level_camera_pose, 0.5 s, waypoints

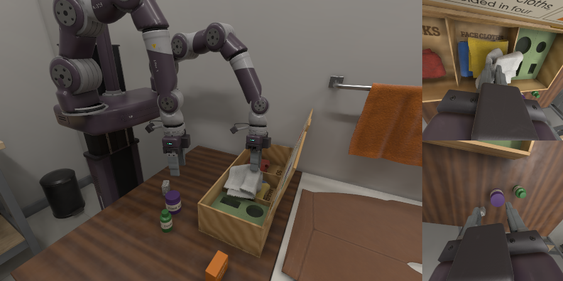R -113 355 577, 2 100 -1, -16 -1 -99, 57. L 161 391 633, -3 97 -23, -54 -21 -82, 12. Base. Camera 532, 0 41 91, 100 1 0
R472589394502600499484499401057 L540598408497597477446479418012 B500500500

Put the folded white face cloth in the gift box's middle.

L546604413494596473447474419007
